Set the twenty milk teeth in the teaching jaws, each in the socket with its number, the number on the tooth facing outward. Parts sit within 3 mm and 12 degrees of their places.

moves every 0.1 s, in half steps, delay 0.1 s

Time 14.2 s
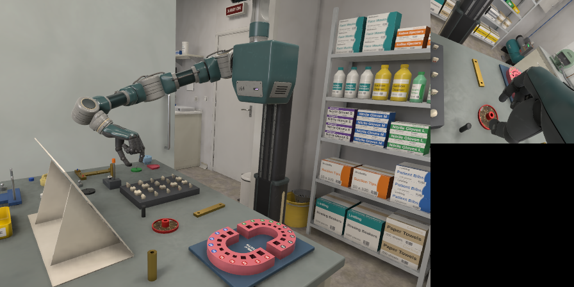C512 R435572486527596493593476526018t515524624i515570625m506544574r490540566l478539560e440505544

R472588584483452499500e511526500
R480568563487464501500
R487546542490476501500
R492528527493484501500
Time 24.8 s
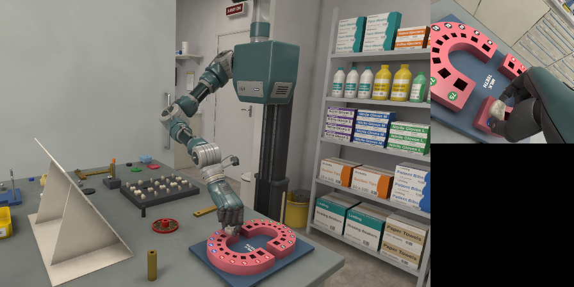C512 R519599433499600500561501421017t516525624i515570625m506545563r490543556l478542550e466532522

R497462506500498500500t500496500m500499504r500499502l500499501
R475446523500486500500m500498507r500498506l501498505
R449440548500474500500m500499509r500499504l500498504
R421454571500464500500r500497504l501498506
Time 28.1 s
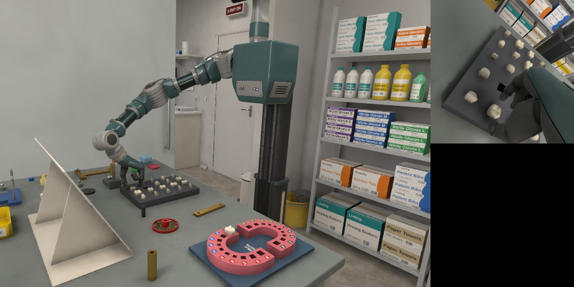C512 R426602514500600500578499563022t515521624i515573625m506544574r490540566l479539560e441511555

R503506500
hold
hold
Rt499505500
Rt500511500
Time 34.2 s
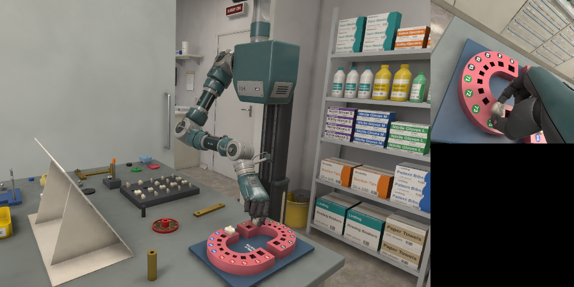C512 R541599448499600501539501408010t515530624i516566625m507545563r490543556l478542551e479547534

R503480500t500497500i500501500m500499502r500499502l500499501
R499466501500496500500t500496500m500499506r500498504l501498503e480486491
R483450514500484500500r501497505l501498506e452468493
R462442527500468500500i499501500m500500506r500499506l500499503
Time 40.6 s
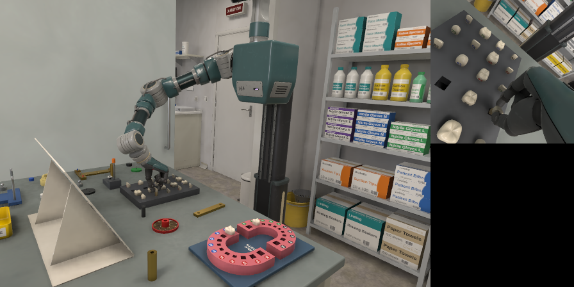C512 R452593504500600500579500562001t515535625i517558625m507544569r490540561l479540555e439507556

R592470460501556499500
R616488448501572499500t501509497m500500497r500501497l500501498
R622494443500576500500
R619496443499574499500m500500497l500501498e511524509
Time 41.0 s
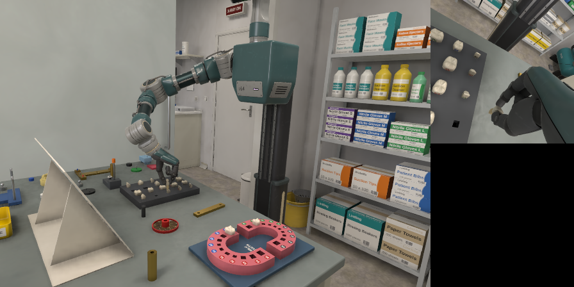C512 R472589494499600501598501521001t515535624i517558625m507544565r490541558l479541552e440509558

R613498445499570499500r499501499e511522503
R605496448499566499500e510522499
R598496452499562499500m500501499r499501499e511524495
R585496456499556499500e510522490
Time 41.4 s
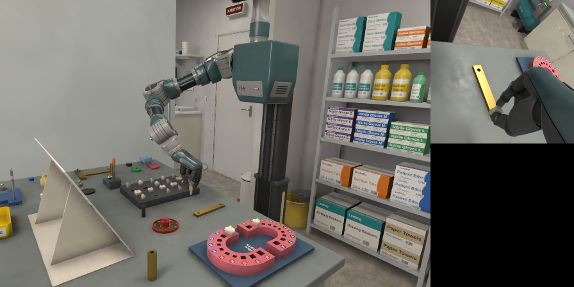C512 R493588483500600501596501474001t515535624i517558625m507544564r490542557l478541551e442514557

R576498461499550499500
R570498464499546499500
R565496467500544500500
R563494468500542500500
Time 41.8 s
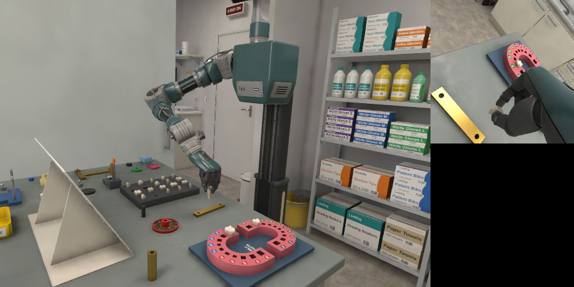C512 R508588475500600501582500443001t515535624i517558625m507545563r490542556l478541551e445519554

R562494467500544500500
R565494464500548500500
R571494461500552500500
R578492454499560501500
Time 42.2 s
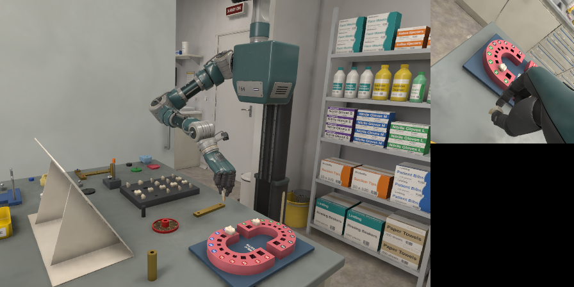C512 R519587469500600501563501422001t515535624i517558625m507545563r490542556l478541551e454531550

R584492449499568501500
R588490445500574500500
R589490443500578500500
R584492446500580500500
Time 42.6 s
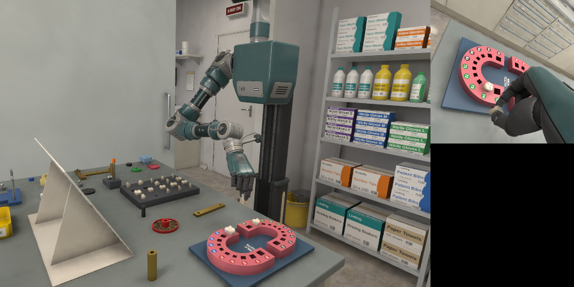C512 R539584457501600501512500401001t515535624i517558625m507545563r490542556l478541551e480550542

R575494451500578503500
R556500461500566503500
R539508474501552501500e589508469
R519520488501530501500
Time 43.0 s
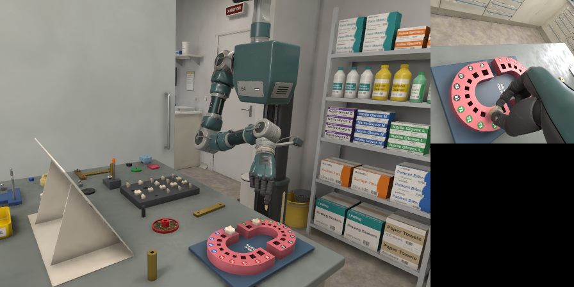C512 R551584448501600500465500406001t515535624i517558625m507545563r490542556l478541551e506556534

R506524497
R500518503
R500508503
hold
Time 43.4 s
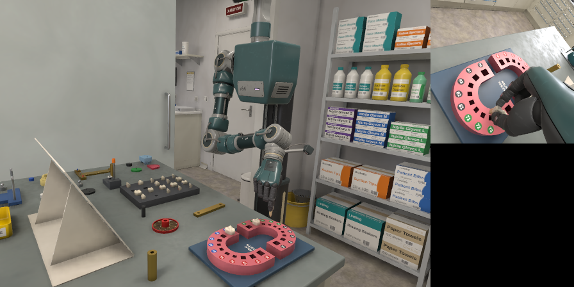C512 R551587448500600500460500408001t515535624i517558625m507545563r490542556l478541551e508556533

hold
R503510500
R501520499
R500530500500498503500
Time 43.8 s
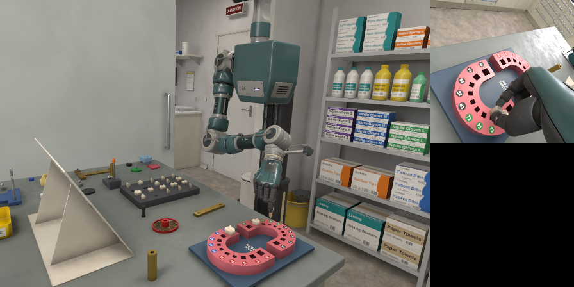C512 R552589448500600500461500408001t515535624i517558625m507545563r490542556l478541551e508556534

R500534500t502509497r500501499
R501534501
R503530500
R503524500
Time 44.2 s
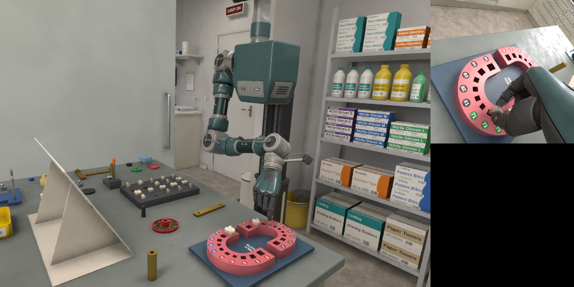C512 R551596447499600500462500408001t516535624i517558625m507545563r490543556l478541551e508557535

R501520501
R503516503
R501510501
hold
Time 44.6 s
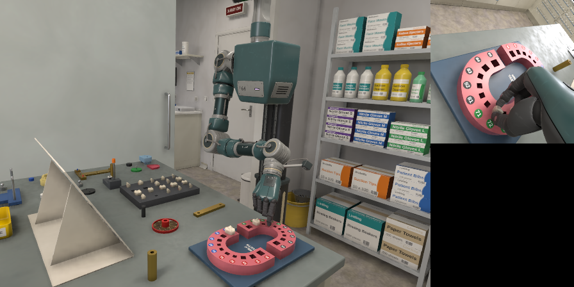C512 R552599448499600500462500408001t516535624i517558625m507545563r490543556l478541551e509557536

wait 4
R501502501
R500502503
hold
hold
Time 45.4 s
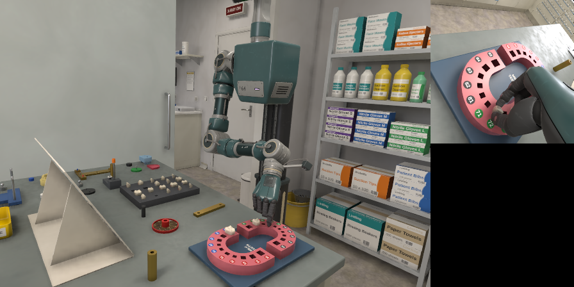C512 R551599448499600500462500408001t516535624i517558625m507545563r490543556l478541551e509557536

hold
Rt501504499i500496499
R501500501t500501500i500499500
Rt500499500i500501500
Rt500498500i500502500
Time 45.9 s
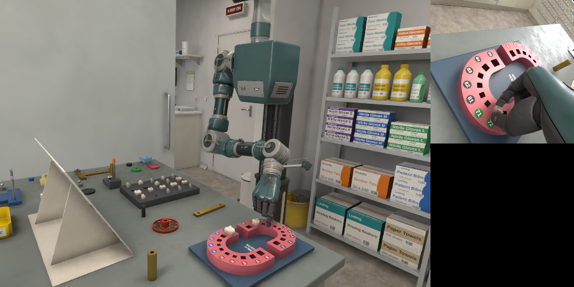C512 R551599448499600500462500408003t516534625i516559626m507545563r490543556l478541551e509557536

R503498500t500498500i500502500
R503494500t500497500i500503500
R503482500t500492500i499508500m500498503r500500503l500500502e495496494
R499464501499498499500m500498505r500499504l500499503e487496493
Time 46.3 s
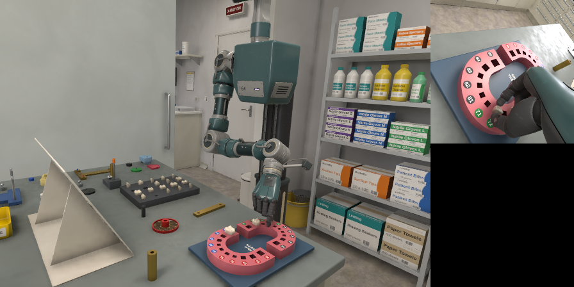C512 R551599448499600500462500408006t516532624i516562626m507545563r490543556l478541551e508557536

R483438505500482500500t499495500m500499507r500498507l501498506e459492495
R459422511500464500500m500500506l501498505e425486499
R424428522500444500500m500500502r500500504l500500503e379472518
R393446532500432500500m500500502r500500502l500500502e343454538
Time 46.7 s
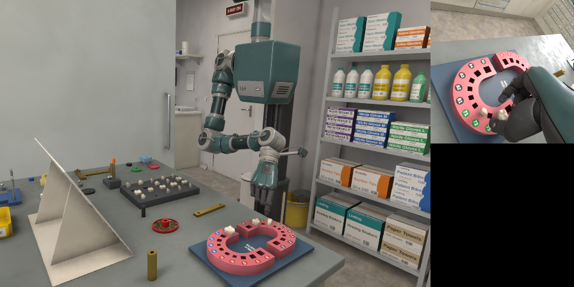C512 R543584450499600500484500401015t515526624i515569626m507543571r490541563l479539557e493554536

R377464542500430500500m500500502r500500502l500500502e331434554
R378474546500432500500
R387484549500436500500m500500502r500500502
R395488546500440500500m500500502r500499501
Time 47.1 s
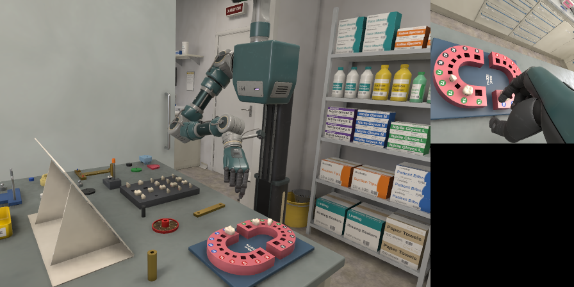C512 R521579458499600500527500404015t515526624i515569626m507543572r490541565l478539559e462538549

R403494542500448500500
R408498540500452500500
R417502540501456499500m499501501
R422500537501460499500
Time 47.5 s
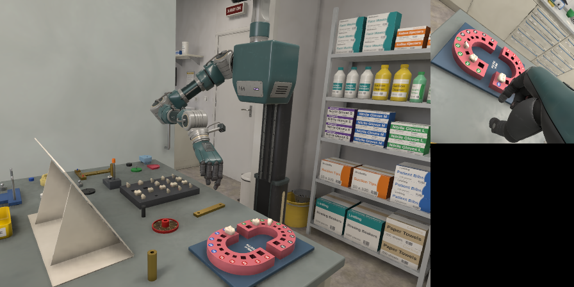C512 R498578468499600500563500422015t515526624i515569626m507543574r490540566l478539559e446521559

R427502539500462500500
R428504540500462500500
R425504543500460500500
R421504544500456500500
